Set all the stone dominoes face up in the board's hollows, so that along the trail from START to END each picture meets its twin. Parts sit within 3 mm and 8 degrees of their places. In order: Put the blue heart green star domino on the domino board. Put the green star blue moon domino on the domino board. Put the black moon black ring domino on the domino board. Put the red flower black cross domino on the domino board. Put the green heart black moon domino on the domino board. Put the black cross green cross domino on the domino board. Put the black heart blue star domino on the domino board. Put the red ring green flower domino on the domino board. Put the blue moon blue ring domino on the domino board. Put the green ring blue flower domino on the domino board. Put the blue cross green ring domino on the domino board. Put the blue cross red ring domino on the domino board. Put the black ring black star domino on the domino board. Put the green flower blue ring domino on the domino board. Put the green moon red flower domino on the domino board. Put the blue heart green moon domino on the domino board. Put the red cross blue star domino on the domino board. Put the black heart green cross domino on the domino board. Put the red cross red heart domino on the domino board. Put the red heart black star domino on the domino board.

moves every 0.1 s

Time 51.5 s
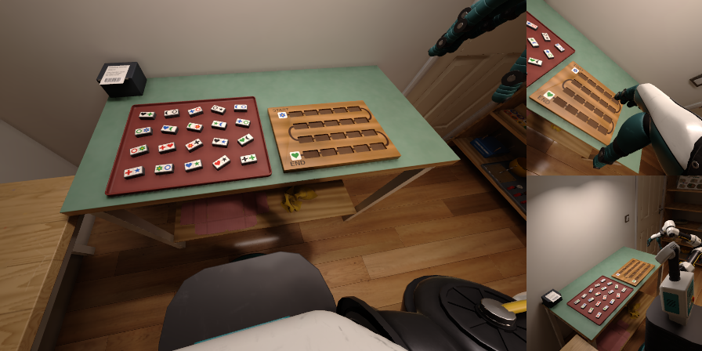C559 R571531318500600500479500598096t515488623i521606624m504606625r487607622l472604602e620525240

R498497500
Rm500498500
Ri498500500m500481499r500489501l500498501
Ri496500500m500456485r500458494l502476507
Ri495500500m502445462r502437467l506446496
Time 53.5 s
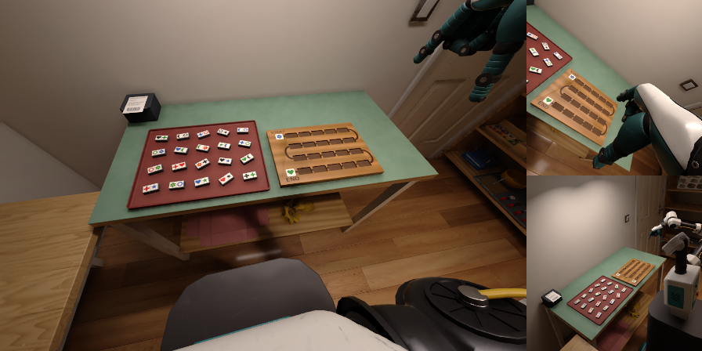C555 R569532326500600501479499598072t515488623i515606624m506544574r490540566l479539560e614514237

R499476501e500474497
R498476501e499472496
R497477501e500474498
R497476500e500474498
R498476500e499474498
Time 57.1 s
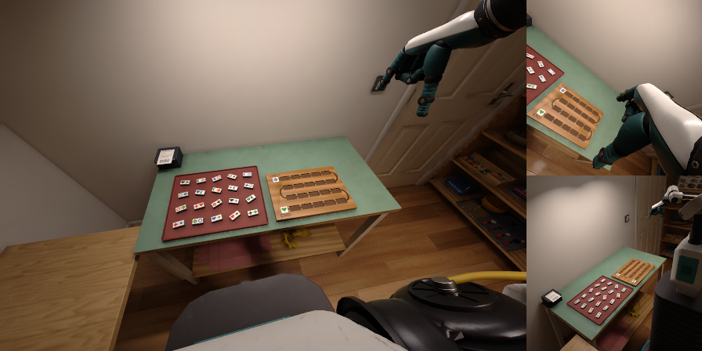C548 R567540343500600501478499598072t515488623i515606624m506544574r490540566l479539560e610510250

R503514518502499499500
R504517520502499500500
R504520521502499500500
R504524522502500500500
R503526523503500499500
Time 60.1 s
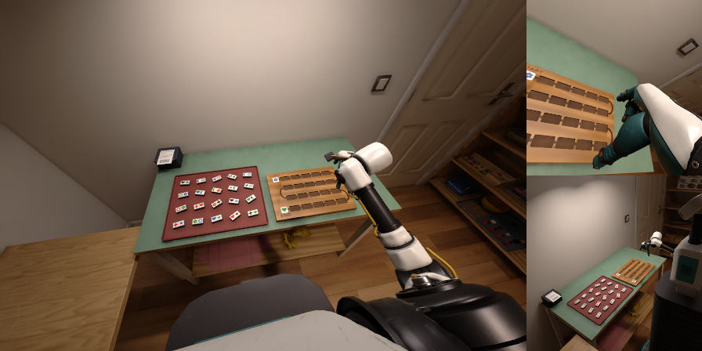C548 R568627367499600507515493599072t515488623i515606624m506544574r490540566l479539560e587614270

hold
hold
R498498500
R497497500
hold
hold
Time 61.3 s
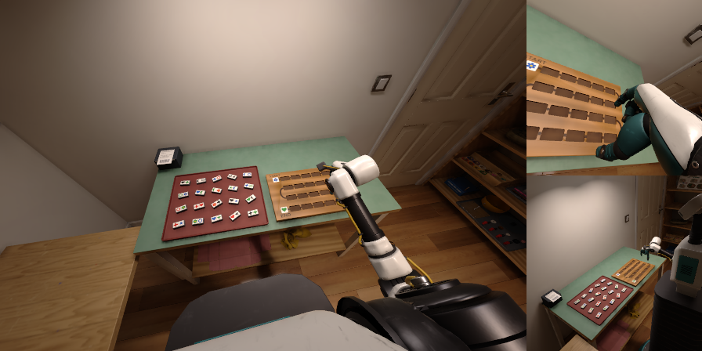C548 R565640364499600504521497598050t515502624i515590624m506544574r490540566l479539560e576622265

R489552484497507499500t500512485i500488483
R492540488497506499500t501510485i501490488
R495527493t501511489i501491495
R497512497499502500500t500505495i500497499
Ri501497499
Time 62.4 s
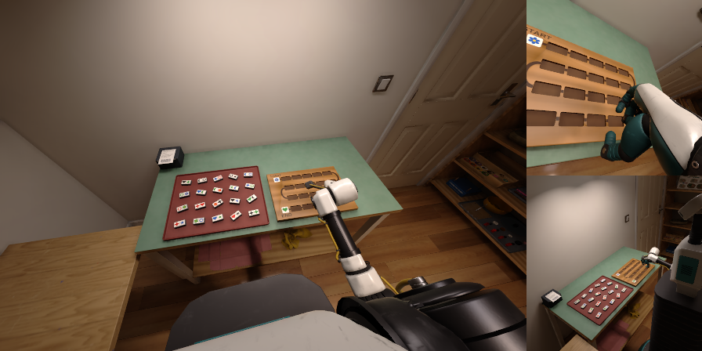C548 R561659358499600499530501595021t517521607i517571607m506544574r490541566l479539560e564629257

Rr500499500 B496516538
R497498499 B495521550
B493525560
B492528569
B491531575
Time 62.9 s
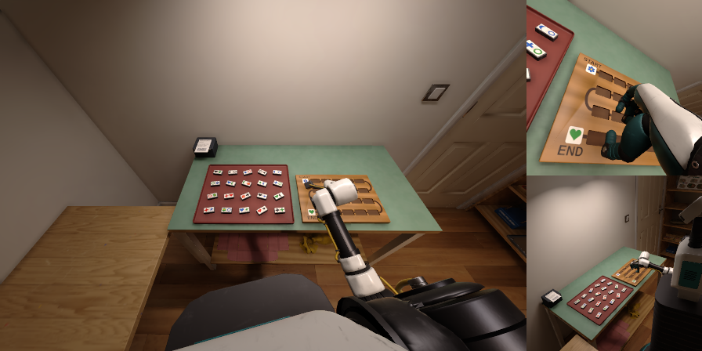C548 R561659358500600499530501595020t517522606i517571608m506544574r490540566l479539560e564629257

B491532577
B491532578
B491531577
B492530574
B493528568
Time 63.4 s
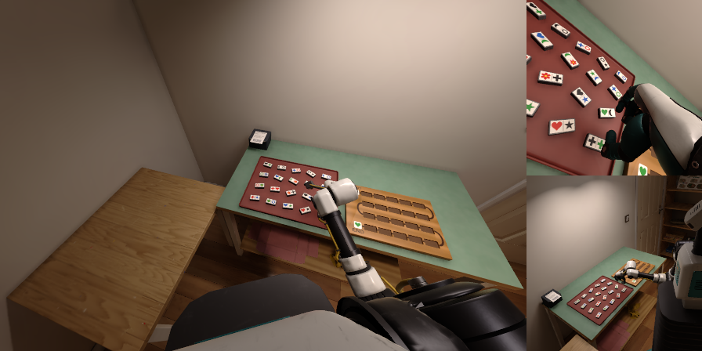C548 R562659358500600499530501595020t517522606i517571608m506544574r490540566l479539560e565629257

B494524558
B495519548
B496515536
B497509523
hold
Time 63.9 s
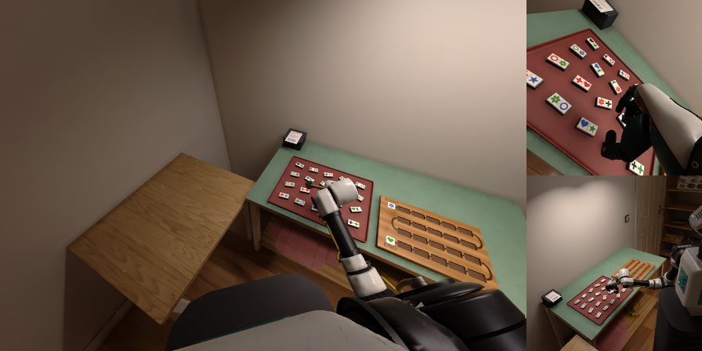C548 R562659358500600499530501595020t517522606i517571608m506544574r490540566l479539560e565629258

hold
hold
hold
hold
R497505500
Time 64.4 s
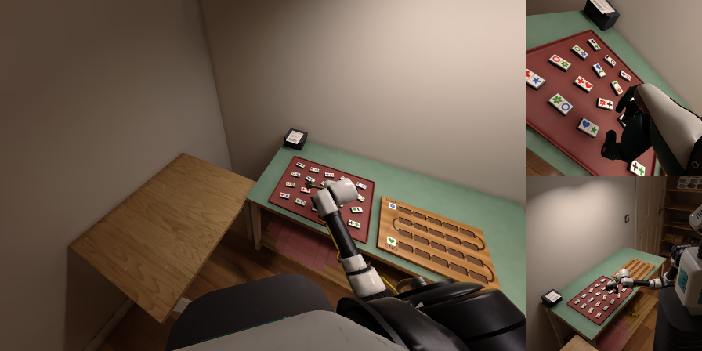C548 R561659358500600499530501595020t517522606i517571608m506544574r490540566l479539560e564629257

R497514501
R496526501
R495532502
R496529502501500499500
R497519502
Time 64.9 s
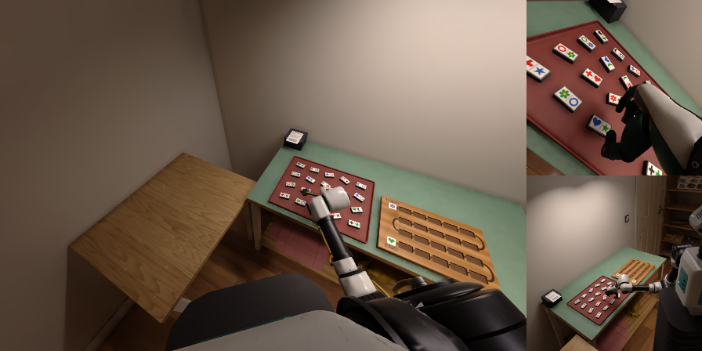C548 R560670359500600499530501595020t517522606i517571608m506544574r490540566l479539560e559631256

R498508500
hold
hold
R499499500
hold
R499503500
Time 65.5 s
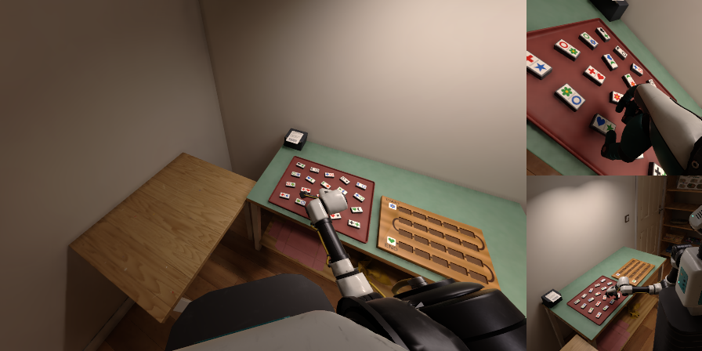C548 R560674360500600500530500595020t517522606i517571608m506544574r490540566l479539560e558631256

R499511500
R499517499500499500500t500502500i500498499
R499518499t500504499i500495498m500500498r500501498l500500498
R499516499t500505500i500495500m500500499r500501500l499500500
R499510500i500496501m500500501
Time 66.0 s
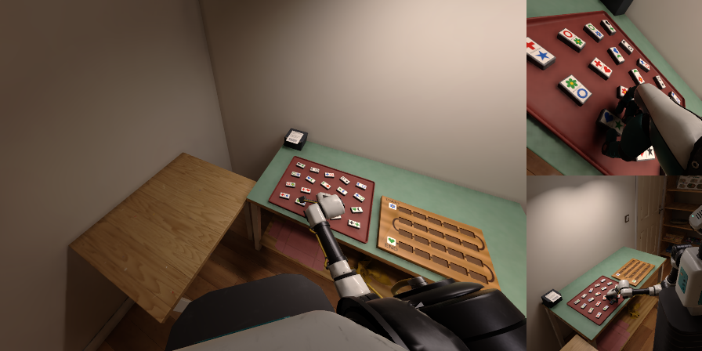C548 R560682359500600500529500596015t517526606i517567607m506544573r490540565l479539559e556632256

R499504500i500496501m500500501r500500501l500500501
R499501500t500498500i500499500
Rt501500499i501497498m500500499r500500499l501500499
Rt501504498i501495497m500500497r500500497l501500497
Rm500500497
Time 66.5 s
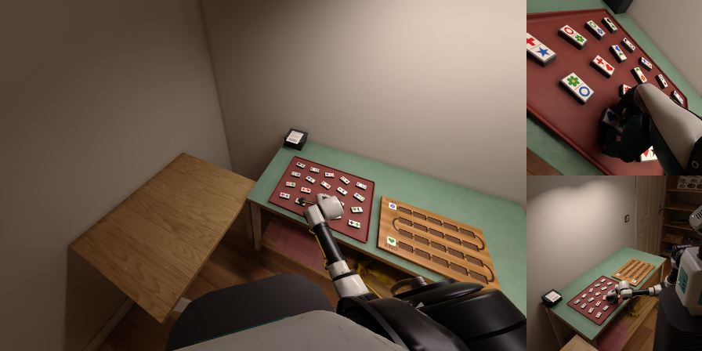C548 R560684359500600500529500596013t517526606i518565607m506543573r490541565l479539559e556632256

Rt500506498i501494498m500500497r500500497l501500497
Rm500500497r500500497l500500497
R500498500t500505499m500500497
R500492500m500500497r499500497l500500498
R501485500t500505498m500500497l500501498
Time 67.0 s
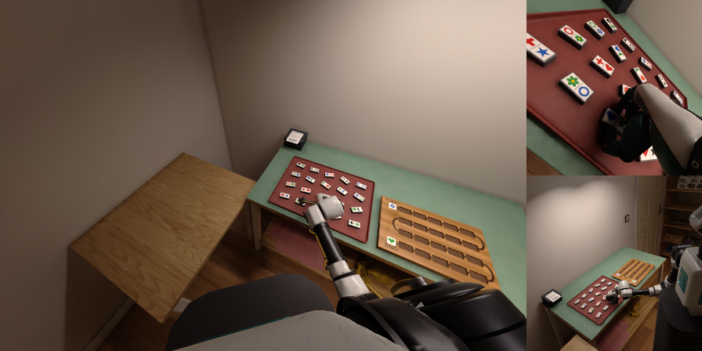C548 R560683359500600500529500596013t517527606i518566608m506544568r490540560l479539554e556632256

R508478499m500500497r500501497l500501498
R519474498
R535471498m500501497r500501498l500501498
R549472497
R558480496
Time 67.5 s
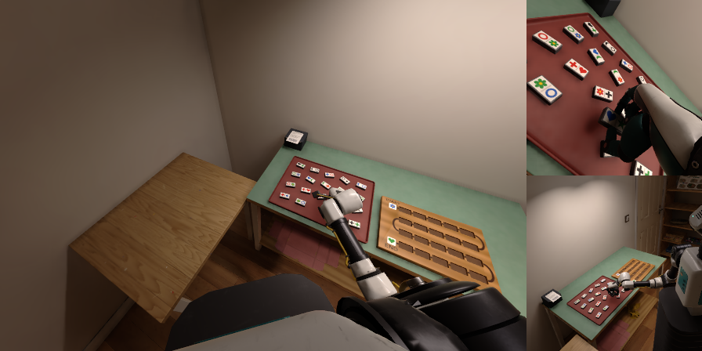C548 R574671359500600500529500596013t517527606i518566608m506544563r490541557l478541551e574626255

R562489496m500501499r500501499l500501499
R563497495499501500500
R562500495
R558501496
R552503497
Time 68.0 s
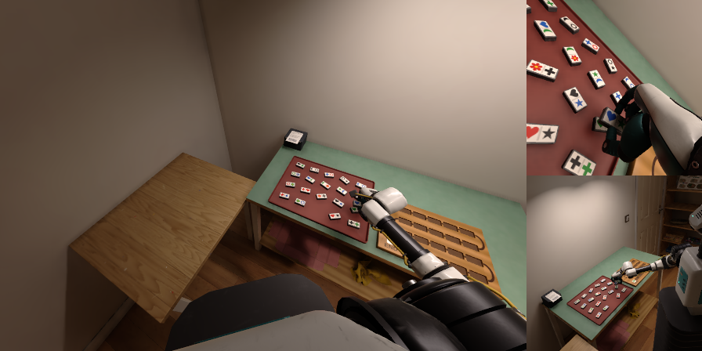C548 R605669357500600499530501596014t517527606i518566608m506545563r490542556l478542550e601605254

R538503498
R526502498
R512500498
R504499499
hold
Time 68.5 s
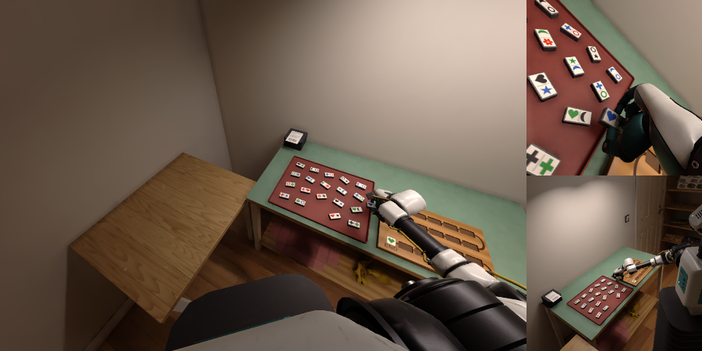C548 R618671356500600500530500596014t517527606i518566608m506545563r490542556l478542550e605599255

hold
hold
B500498499
B498493497
B496487493
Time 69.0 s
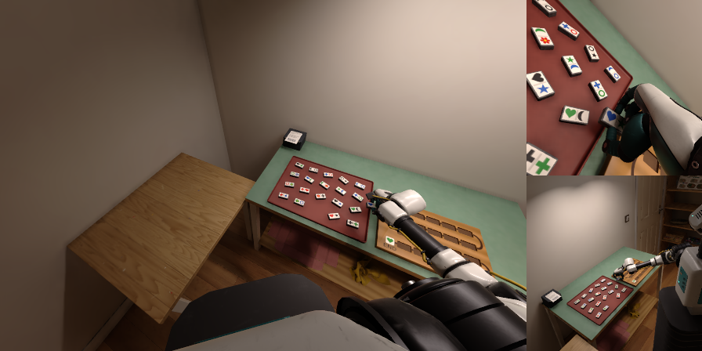C548 R618670356501600499530500595014t517527606i518566608m506545563r490542556l478542550e605600255

B494479488
B493473484
B491468481
B490464479
B490462478
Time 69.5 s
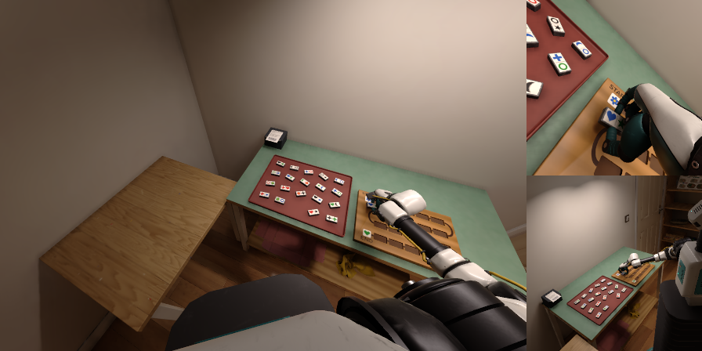C548 R618671356500600499530500595014t517527606i518566608m506545563r490542556l478542550e605600255

B490462478
B489462478
B490465480
B491468481
B493474485
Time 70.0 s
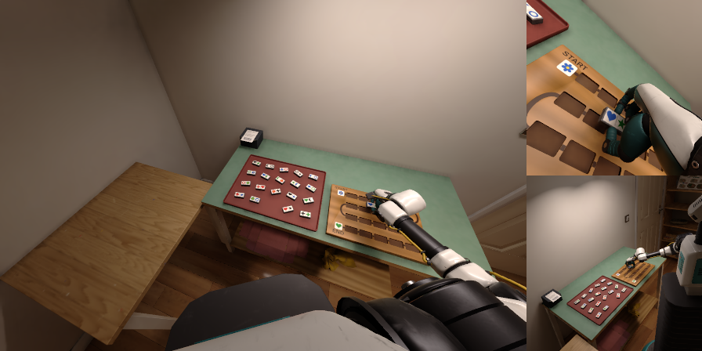C548 R617671356500600500530500595014t517527606i518566608m506545563r490542556l478542550e602600256

B495480489
B497486492
B498494496
hold
hold
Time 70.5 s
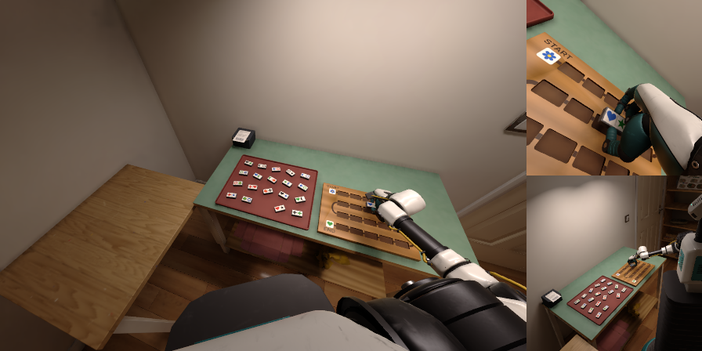C548 R617671356500600500530500595014t517527606i518566608m506545563r490542556l478542550e604600255

hold
hold
hold
hold
hold
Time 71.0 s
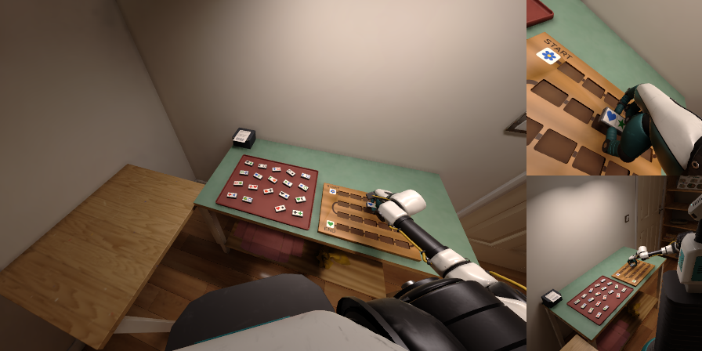C548 R618671356500600500530500595014t517527606i518566608m506545563r490542556l478542550e604600255

hold
R500506499
R503514499501500501500
R502517499
R500513500
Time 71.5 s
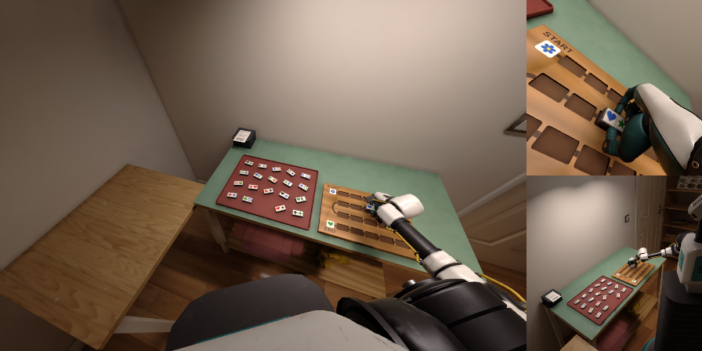C548 R619676356499600500530500595014t517527606i518566608m506545563r490542556l478542550e602603255

R499509500
R499506500
R499504500
R499504500
R499502500
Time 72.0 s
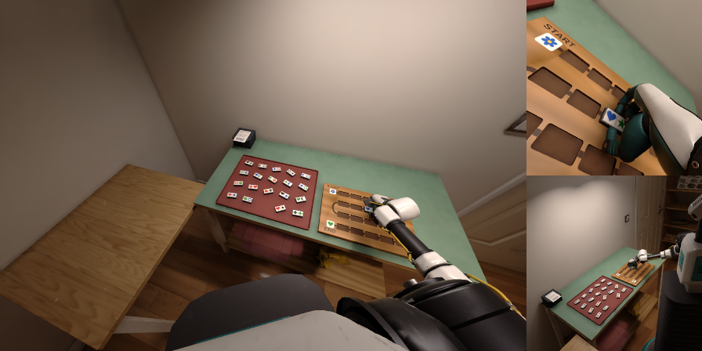C548 R619680356499600500530500595014t517527606i518566608m506545563r490542556l478542550e598607256

hold
hold
Rt500502499i501496499
R499498499t499500500i500499500
R499497500t500498500i500502500
R499496500t500497500i500503500
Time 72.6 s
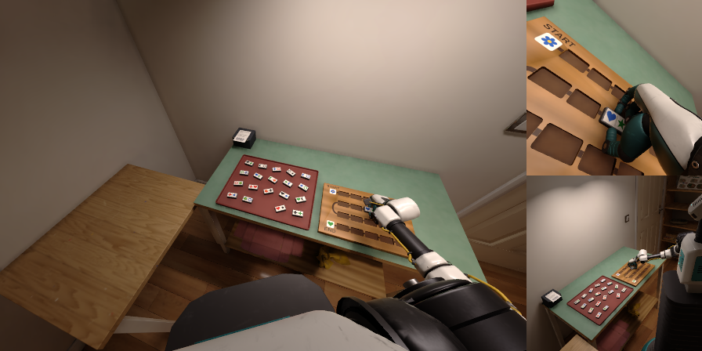C548 R619680356499600500530500595016t517526607i518567608m506545563r490542556l478542550e598607256

R499491500i500502500
R497486500t500499500m500500501
R489481504500501500500t499498500i499503500m500499505r500498503l500499501
R480479509499502500500m500499506r500498506l501498505
R465481516500504500500m500500506r500499505l501497505
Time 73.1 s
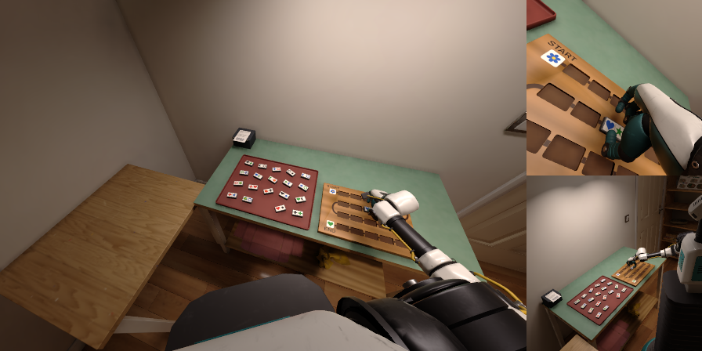C548 R614672358499600500532500595020t517523606i517571608m506544568r490540560l478540554e600605256

R453486522500505500500m500500506r500500503l501499506
R444492526500506500500m500499505r500500502
R440495528500507499500r500500502l500500503
R439497528499507499500r500500502
R440498528499507500500m500500501r500500502l500500501
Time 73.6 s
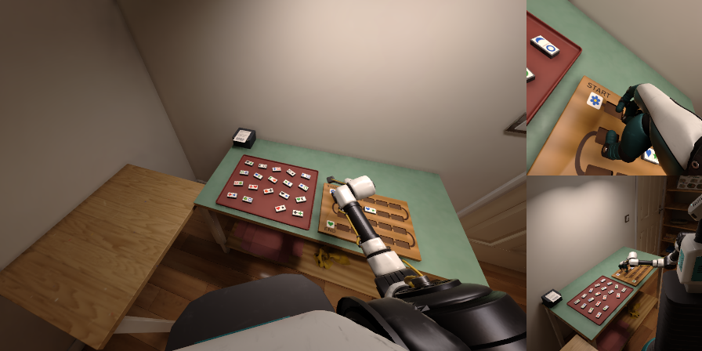C548 R585670372500600500543500590020t516522607i517572608m506543573r490540564l479539559e577622267

R440499527500506500500r500500502
R440501527500506500500
R440502527500507499500
R440502527500507499500
R440503527500507499500
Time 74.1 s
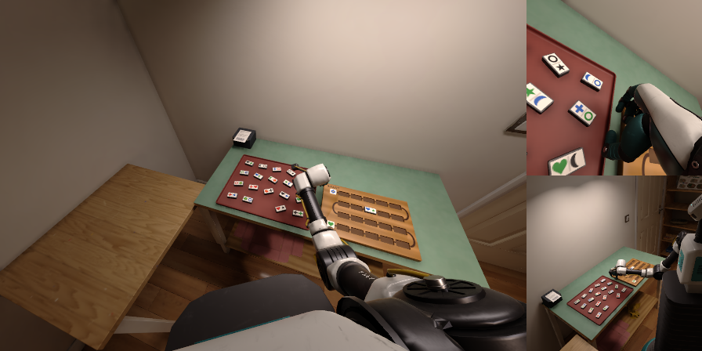C548 R555671386500600499553500585020t516522607i517572608m506544574r490540566l479539559e545625283

R441504527501506500500
R444505525501506500500
R452505521500505500500
R463503516500504500500
R476501510501503500500
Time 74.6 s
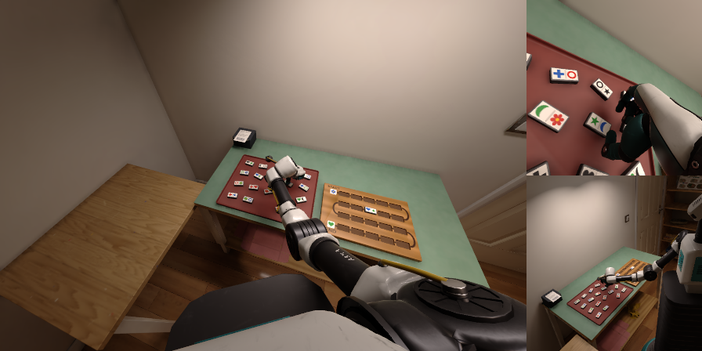C548 R531674397500600499561500579020t516522607i517572608m506544574r490540566l479539559e524615297

R488500504
hold
R499499498500500500500
hold
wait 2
R500498499
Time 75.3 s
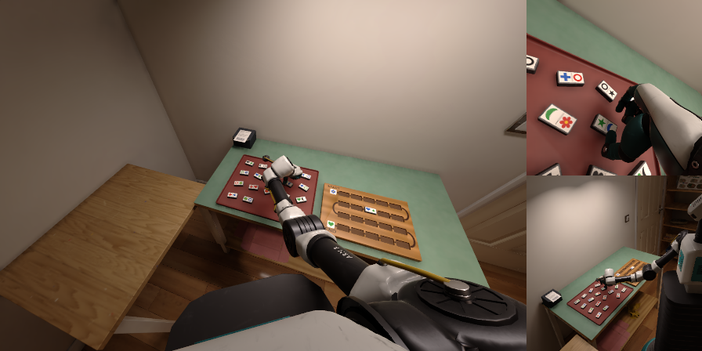C548 R529674398500600500561500579020t516522607i517572608m506544574r490540566l479539559e522613299

hold
R501498498
hold
hold
hold
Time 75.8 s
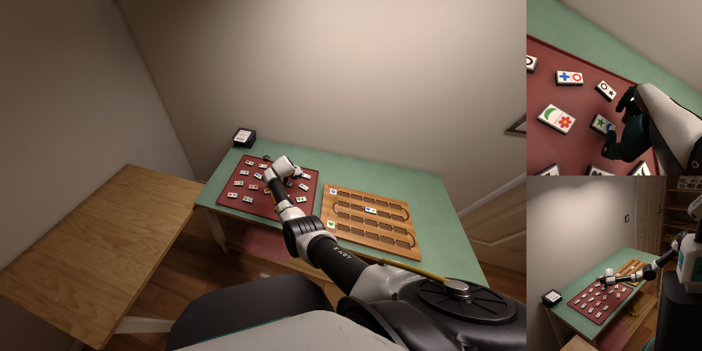C548 R529674398500600500561500579020t516522607i517572608m506544574r490540566l479539559e522613299

R499506498500501500500
R499514498500502500500t500501500i500499500
R499518498t500503499i500497499m500500499
R500515499t501505500i500495500m500500501
R500511498i501495500m500500501
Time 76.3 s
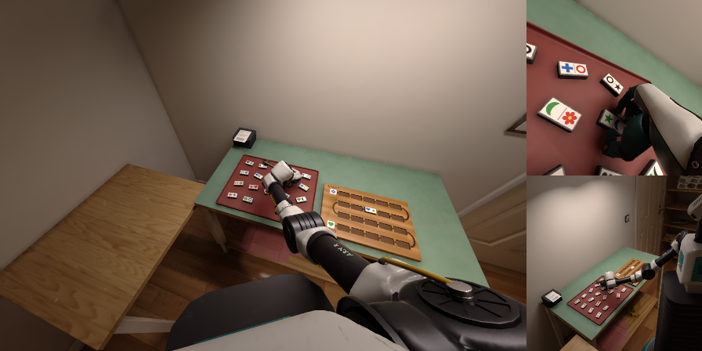C548 R529682397500600500563500578015t517526606i517568608m506543574r490540566l479539559e522611301

R500506498i501495500
R499502499t500501500i500495500
Rt500499499i500499499m500500499
Rt500502498i500497498m500500497r500500498l500500498
Rt501505498i501495497r500500497l501500497
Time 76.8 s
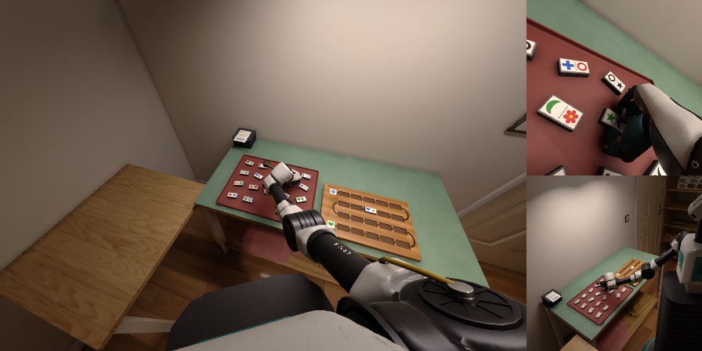C548 R529683398500600500563500578013t517526606i517566607m506544574r490540565l479539559e522611302

Rm500500497
Rt500503499m500500497r500500497l501501498
Rt500503499m500500497r500500497l500500498
R499495499m500500497l500500498
R500489499m500500497r500500497l500500498
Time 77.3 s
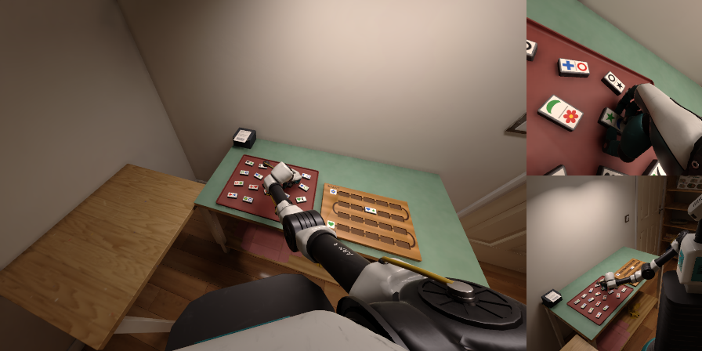C548 R529683397500600500563500578013t517527606i517566607m506544568r491540560l479540554e522611301

R504482497
R513477493500499500500t500505498i501493498m500500497r499501497l500501498
R526474487500498500500
R540473481500496500500m500500497l500501498
R549477476500495500500
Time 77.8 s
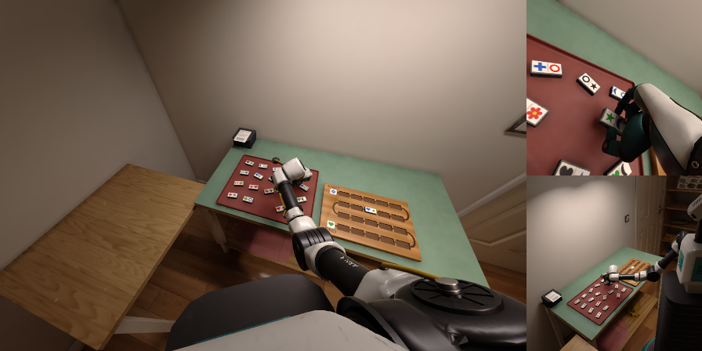C548 R542672392500600500560500580013t517527607i517566608m506544564r490541557l478541552e529619293

R556485474500494500500m500501498r500501499l500501499
R558491473500494500500
R559494473500494500500
R559495473500494500500r500502499
R560496472500494500500
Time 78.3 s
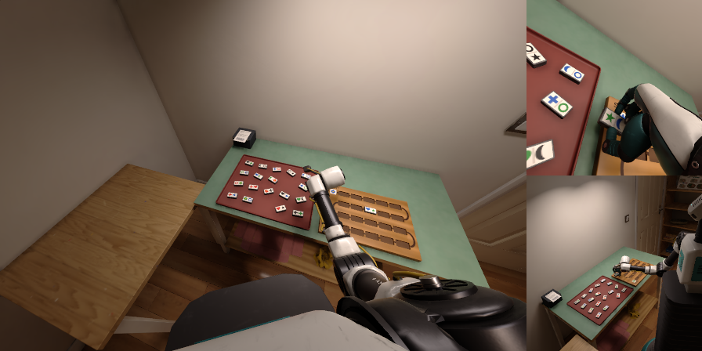C548 R572668378500600500551500586013t517527607i517566608m506545563r490543556l478542551e555626278

R559497472500494500500
R559498472500494500500
R560499472500494500500
R559499472500495500500
R559500473500495500500
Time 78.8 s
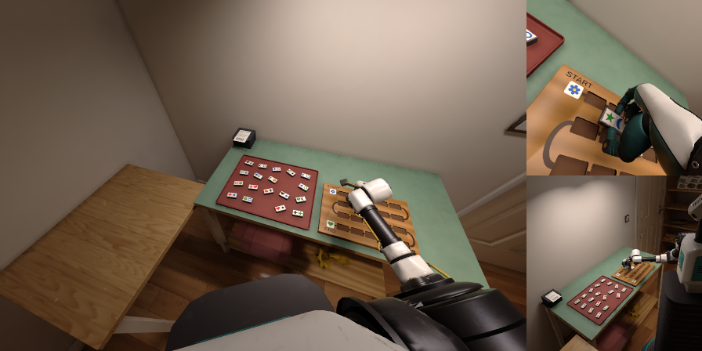C548 R602669364500600500542500591013t517527607i517566608m506545562r490543556l478542551e588616262

R560501473500494500500
R558501474500494500500
R553502475500495499500
R544502479500496499500
R531501485500497500500
